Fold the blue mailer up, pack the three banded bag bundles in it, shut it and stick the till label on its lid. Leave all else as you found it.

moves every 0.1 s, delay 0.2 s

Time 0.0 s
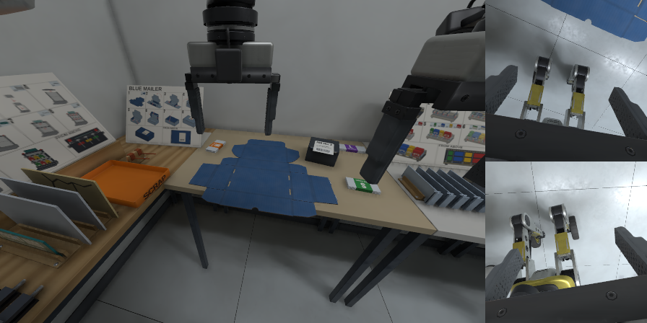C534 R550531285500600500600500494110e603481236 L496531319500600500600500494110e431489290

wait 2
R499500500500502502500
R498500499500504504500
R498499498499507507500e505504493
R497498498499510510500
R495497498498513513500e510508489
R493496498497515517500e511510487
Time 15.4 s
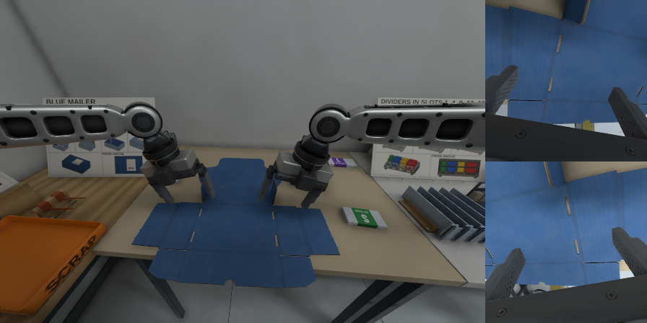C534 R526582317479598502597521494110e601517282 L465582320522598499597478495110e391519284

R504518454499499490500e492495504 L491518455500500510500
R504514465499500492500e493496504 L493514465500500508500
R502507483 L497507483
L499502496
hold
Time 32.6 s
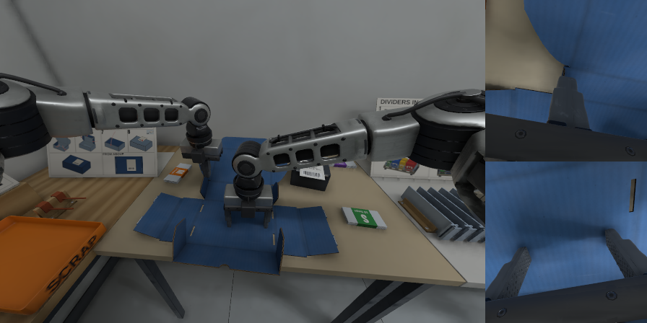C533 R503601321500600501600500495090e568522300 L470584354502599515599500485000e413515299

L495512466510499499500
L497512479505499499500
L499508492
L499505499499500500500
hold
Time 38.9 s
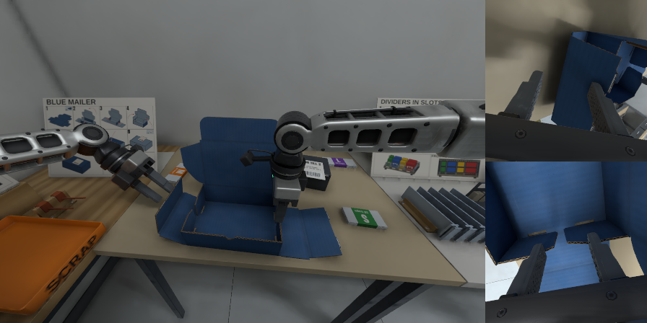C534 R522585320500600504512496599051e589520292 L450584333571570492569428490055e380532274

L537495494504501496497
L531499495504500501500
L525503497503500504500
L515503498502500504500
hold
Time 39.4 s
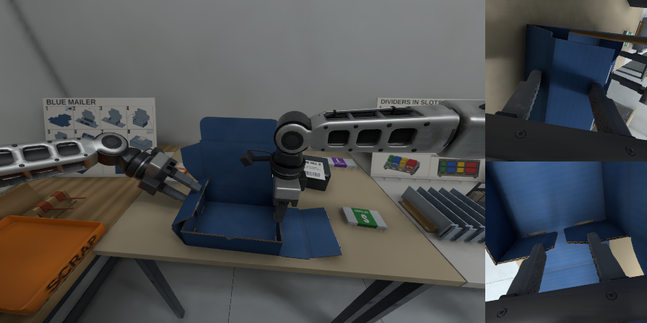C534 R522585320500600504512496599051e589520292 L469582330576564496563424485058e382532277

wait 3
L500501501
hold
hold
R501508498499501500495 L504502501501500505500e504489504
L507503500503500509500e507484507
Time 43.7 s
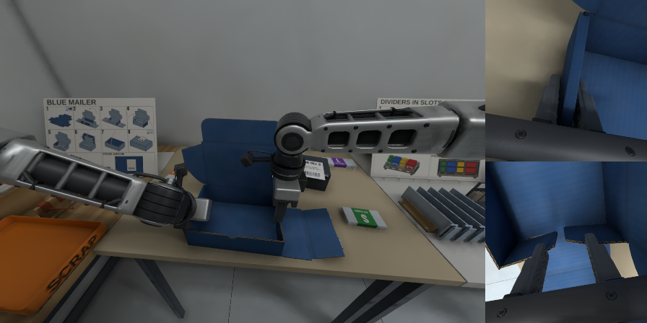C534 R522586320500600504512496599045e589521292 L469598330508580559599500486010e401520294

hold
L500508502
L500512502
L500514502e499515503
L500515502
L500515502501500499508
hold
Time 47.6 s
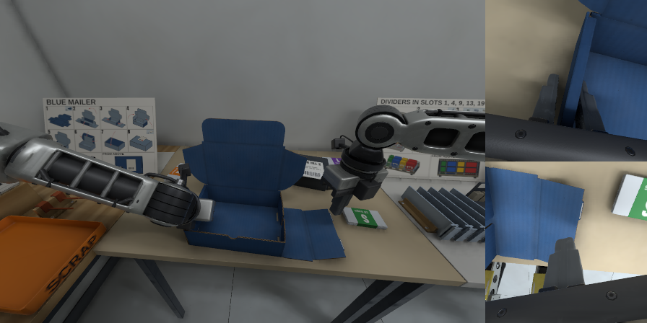C534 R559584315498600500599502511000e615522268 L468598331499580560599507491020e404522296

R507519501500512500500e503505497
R502507501500504500500e500502500
hold
hold
hold
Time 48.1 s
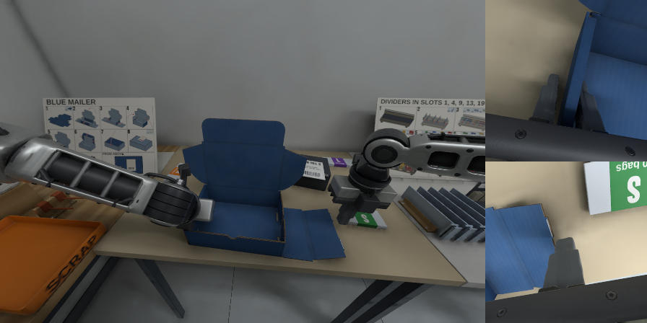C534 R564592316497600501599503484000e617525266 L468598331499580560599507491020e404521296

hold
hold
R501501501
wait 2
R500500501
hold
R499509501
R497526502500499500500
R493521503500499505500
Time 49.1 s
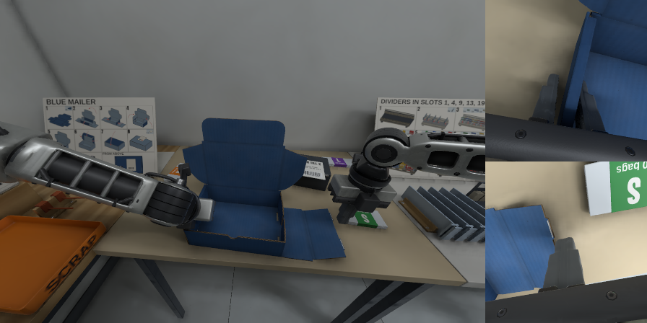C534 R564592316497600501599503484000e616525267 L468598331499580560599507491020e404521296

R487493503502500513500
R480472503504500524529
R475468503504499536500
R469475503505499541539e515515472
R462482505505500538500e509514483
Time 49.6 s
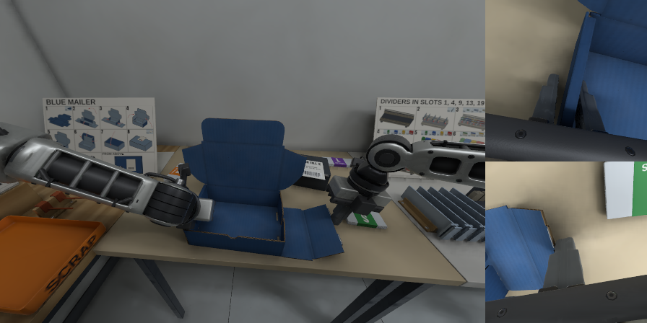C534 R558591318472596504595528486024e621530260 L468598331499580560599507491020e404522296

R455487506505500531509e501512499
R453490507506500523500
R455492506507500514506
R461494504506500507500
R467497503504500501496
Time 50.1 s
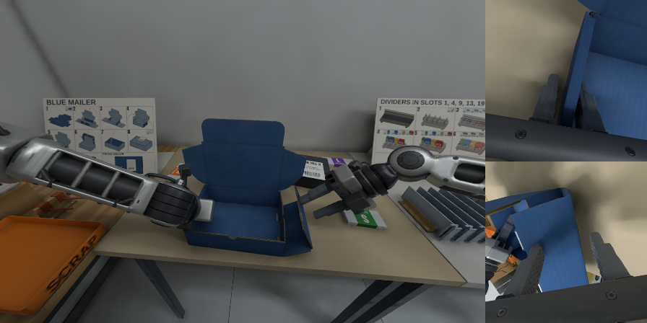C534 R537583321425565513565576492062e621536259 L468598331499580560599508491020e404522296

R471501503503500496500
R479503503501500495500e487489520
R490503502500500497500
hold
hold
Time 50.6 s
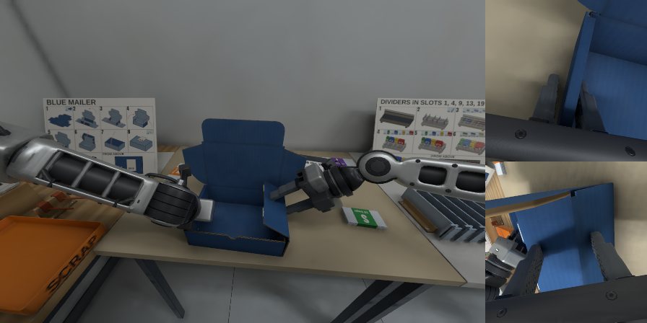C534 R522582323426565517566575497058e616533268 L468598331499580560599508491020e404521296

hold
hold
R496505500502501487497
R493508501504502474500
R494509501508504471500
R495509501510504476494
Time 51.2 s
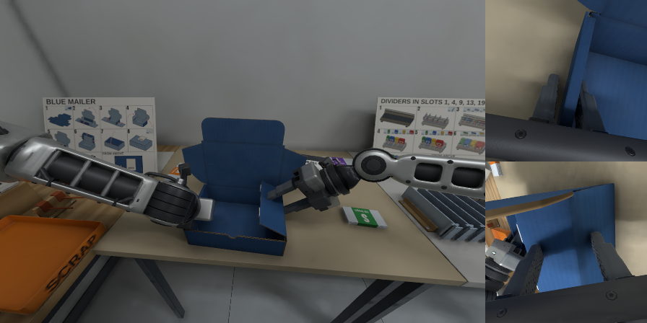C534 R521583323436574519575566497056e612525273 L468598331499580560599508491020e404521296

R497511500511505478500
R496512500511506480494
R498513501511506482500
R499513501511506484490
R502514501512506486500
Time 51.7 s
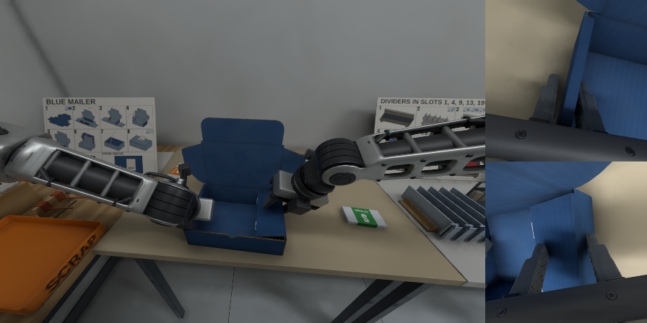C534 R521587323477589539596527497046e596512284 L468598331499580560599508491020e404521296

R503513501512505489490
R506513501510506490490
R506513501508506491472e474504514
R507511500505505494500e483503509
R503512500501501498500
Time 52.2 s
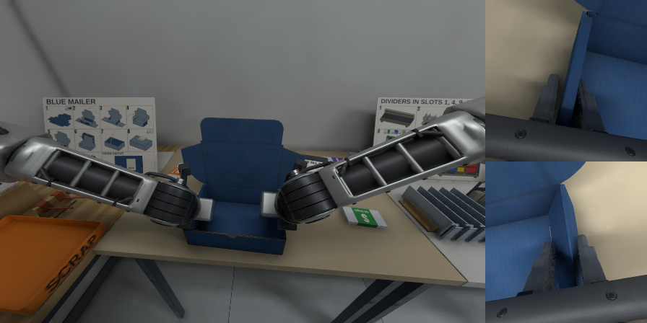C534 R523592323504582558599503488021e582511292 L468598331499580560599508491020e405521296

R501511500
R501511500
hold
hold
hold
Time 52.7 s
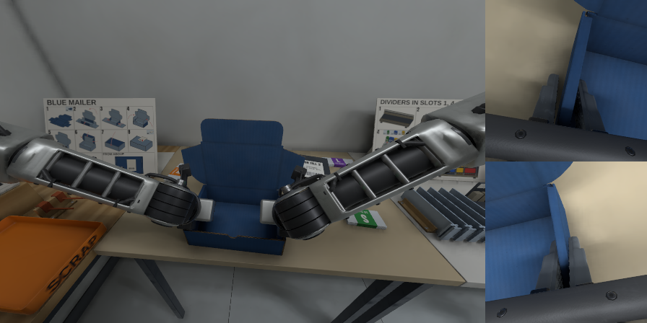C533 R525593323508579561599500487009e581512293 L468598331499580560599508491020e404522297

hold
hold
hold
hold
R500516500498501500510
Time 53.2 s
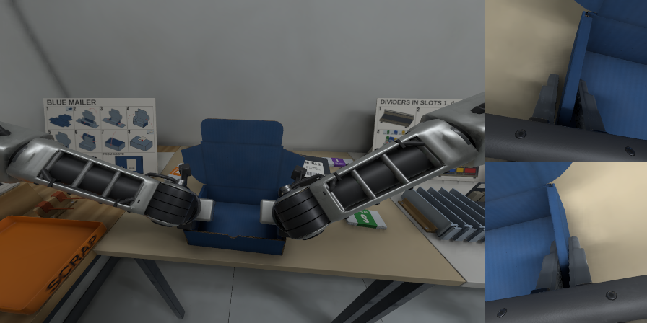C533 R525593323508579561599500487009e581512293 L468598331499580560599508491020e404522297

R500521500498501500508
R500516503
R501507502500501500483
hold
R500507502
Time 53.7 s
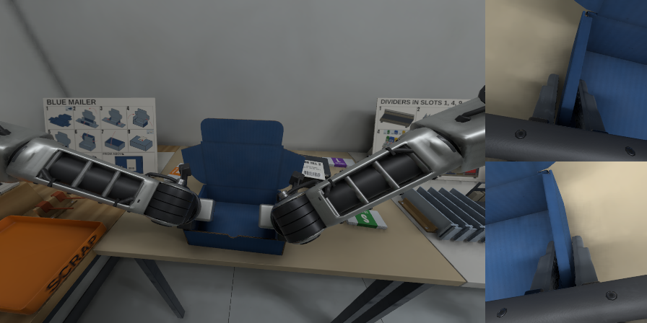C533 R525598323508580559599500486011e581514294 L468598331499580560599508491020e405522297

R500510502
R500514502
R500515502
R500515502501500500508
hold
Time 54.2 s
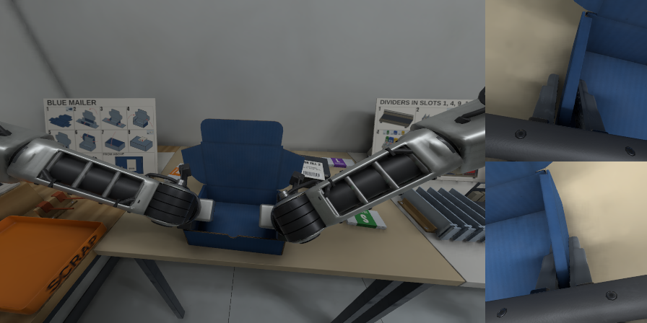C533 R525598323508580559599500486009e581515294 L468598331499580560599508491020e404522297

hold
hold
R500512503502501499510
R502513503502504495500
R503513503502507491500
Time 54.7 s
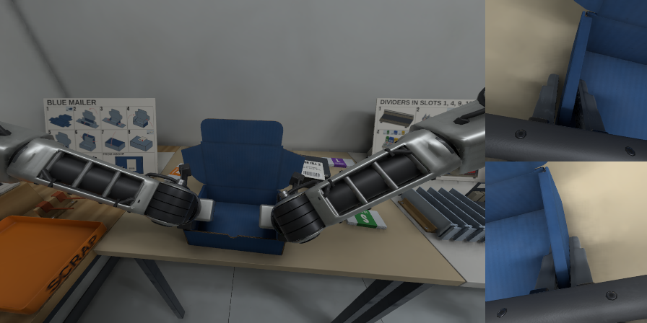C533 R525599323508581558599500486020e581515294 L468598331499580560599508491020e404522297

R502513503502506492500
hold
hold
hold
R499509504e484503506
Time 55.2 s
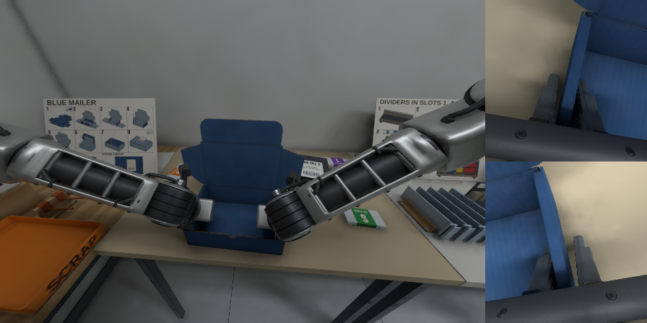C533 R526599322515581556598494482020e578515295 L468598331499580560599508491020e404522297

R499505504
R499504504
hold
hold
R499482503502502498510 L500482501502499501510
R499459503 L500460501e495475490
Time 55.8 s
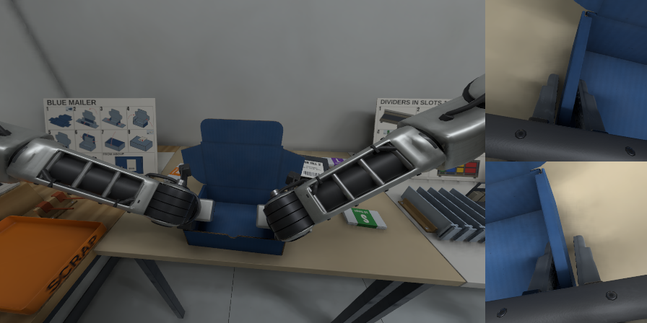C533 R526598322517581557598493481020e576514295 L468598331499580560599508491020e404522297

R503447502 L500452501501500500500e493472486
R508452500501499498500 L498462500498500500500e492478486
R522465499495490495500 L492472502495501500500e486485484
R536477496488479492500 L485477502493502499540
R544488493485474491500 L477484502492502499540
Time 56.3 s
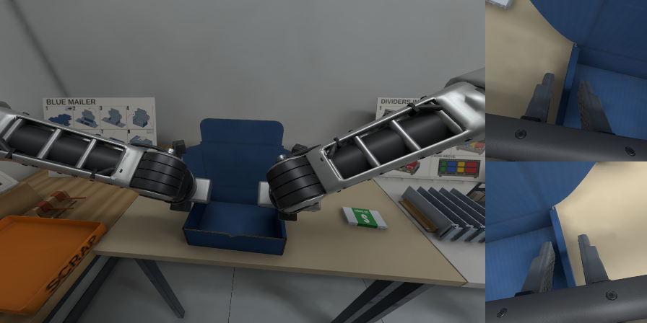C534 R528577323518580557598490483030e586501285 L468580331499581558599508491030e400510289

R546496493484473490540 L471493502492502500521
R547500496484473490540 L469500503492502500500
R548501503484473490540e533514469 L469503505492502499500
R545504513485473490514e519511481 L470506507492502499500
R541506523485473490500 L470508510492502500500
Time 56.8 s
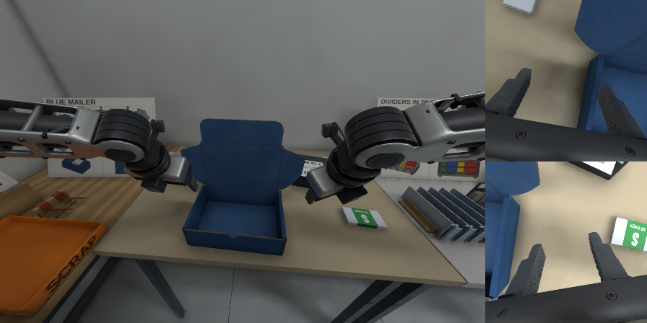C534 R552573320509592539591477534078e611506265 L454575332502589546599505486080e387514277

R537508529484473489500 L472511513491502500500
R535508531484472489500 L474512515491502500500
R534508533485472490500 L476514515492502499500e500503501
R535508533485473490500 L478513515493502499500e502503504
R535508533485473490500 L487507510496501500500
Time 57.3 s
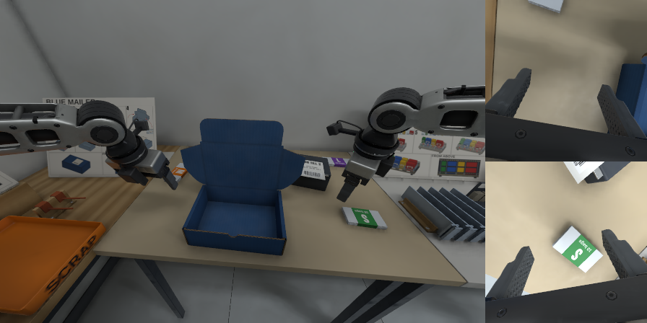C534 R573576333512598516558481579083e610510269 L439580339504595531598501481080e383518274

R534508534486473490500 L495503503
R534508534488478492500
R534507533492484494500 L500500500500500500500
R534507533496491496500
R533507531
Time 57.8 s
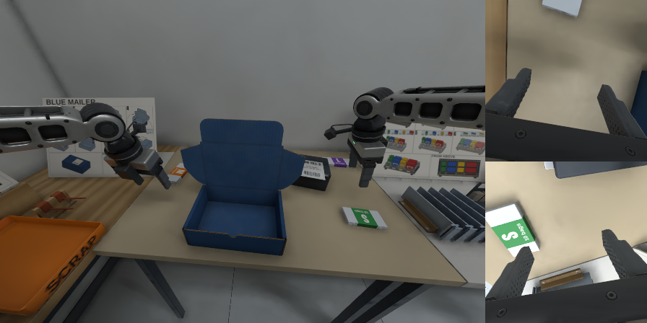C534 R592580350523597498517499599083e598516284 L434582342505596526598500480080e383519275

R521505521
hold
R500500502
R500500501
hold
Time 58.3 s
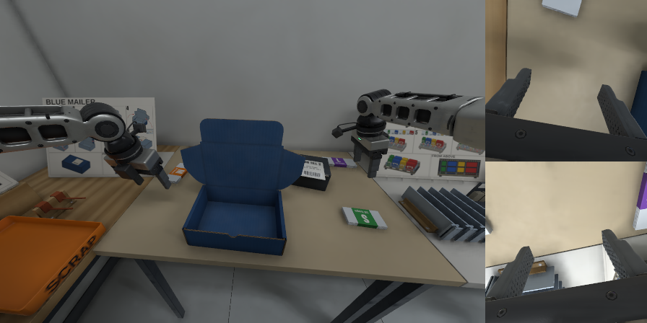C534 R603582360525597497511501599083e591522290 L434582342505596526598500480080e383519275

hold
B507500500
B521500500
B537500500
L500502502 B549500500
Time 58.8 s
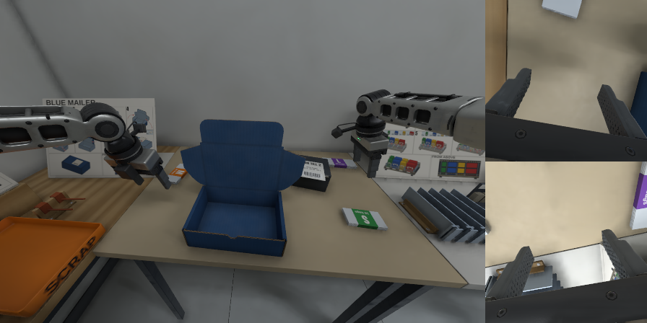C533 R603582361526597497511500599083e591522291 L434582342505596526598500480080e383519276

B555500500
B554500500
B547500500
B535500500
B519500500
